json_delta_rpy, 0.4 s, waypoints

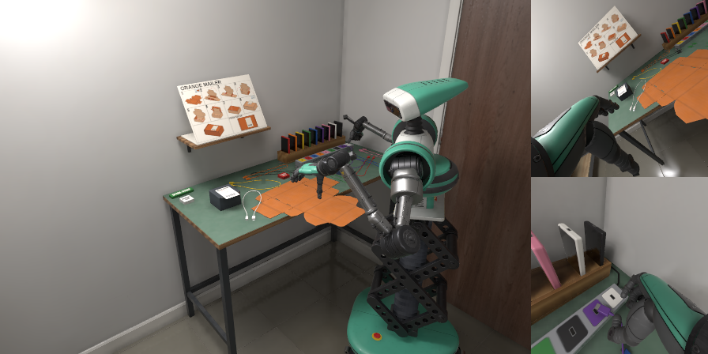R 441 -777 917, 41 -3 -91, -8 -100 0, 19, tips 17 23 106, 17 71 108, 6 43 74, -10 40 66, -22 39 59. L 369 342 1126, 24 -13 -96, -84 46 -27, 96, tips 15 12 123, 21 -106 124, 4 -106 125, -13 -107 122, -28 -104 102. Base. Camera -9 1572 1763, 37 -83 -42, -92 -39 -4

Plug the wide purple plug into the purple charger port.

{"right": {"position": {"x": 27.1, "y": 2.1, "z": -30.5}, "rotation": {"roll": 0.1, "pitch": 0.1, "yaw": -6.3}, "grip": 0.06, "thumb": {"thumb_x": 1.0, "thumb_y": 6.3, "thumb_z": -1.4}, "index": {"index_x": 0.8, "index_y": -7.9, "index_z": -2.2}, "middle": {"middle_x": 0.0, "middle_y": 0.1, "middle_z": -2.3}, "ring": {"ring_x": 0.0, "ring_y": 0.0, "ring_z": -2.3}, "little": {"little_x": 0.4, "little_y": 0.5, "little_z": -0.4}}, "left": {"position": {"x": 0.9, "y": 0.3, "z": -0.5}, "rotation": {"roll": 0.0, "pitch": 0.1, "yaw": 0.0}}}
